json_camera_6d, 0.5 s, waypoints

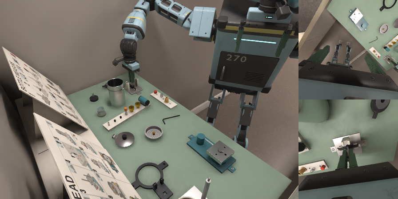R -102 -114 1149, 3 79 61, -61 -47 64, 7. L 350 -161 635, 2 79 61, -93 -21 31, 110. Camera 666, -3 -79 -61
{"right": {"position": [-0.102, -0.114, 1.149], "rotation": [-0.792, 0.389, -0.471, -0.610, -0.467, 0.640], "gripper": 0.007}, "left": {"position": [0.350, -0.161, 0.635], "rotation": [-0.372, 0.570, -0.733, -0.928, -0.208, 0.309], "gripper": 0.110}}

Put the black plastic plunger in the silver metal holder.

{"right": {"position": [-0.102, -0.113, 1.149], "rotation": [-0.793, 0.393, -0.465, -0.608, -0.466, 0.643], "gripper": 0.032}, "left": {"position": [0.350, -0.161, 0.635], "rotation": [-0.371, 0.570, -0.733, -0.928, -0.207, 0.309], "gripper": 0.110}}
